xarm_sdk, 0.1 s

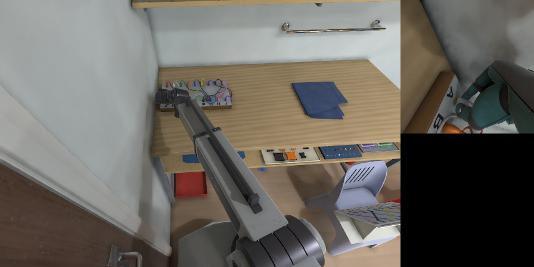R 806 291 882, 68 -13 -72, 19 98 -1, 0, tips 18 40 122, 17 62 122, 7 33 70, -8 29 64, -18 31 56. Base. Head -5 53. Camera 28 166 1606, 60 -5 -80, -8 -100 0
arm.set_servo_cartesian([806.5, 291.0, 881.9, -179.5, 43.5, 169.6])
arm.set_gripper_position(0)
arm.move_thumb(18.1, 40.0, 121.6)
arm.move_index(16.8, 61.8, 122.2)
arm.move_middle(6.9, 32.6, 69.7)
arm.move_ring(-7.6, 28.9, 63.7)
arm.move_little(-17.5, 31.0, 56.5)
base.move(0.0, 0.0, 0.0)
head.move(-4.6, 53.2)

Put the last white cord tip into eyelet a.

arm.set_servo_cartesian([806.0, 290.8, 882.7, -179.4, 43.5, 169.7])
arm.move_thumb(16.9, 40.5, 121.6)
arm.move_index(17.7, 62.7, 122.2)
arm.move_middle(6.8, 32.4, 70.3)
arm.move_ring(-7.6, 28.9, 64.7)
arm.move_little(-17.5, 30.0, 56.5)
base.move(0.0, 0.2, 0.0)
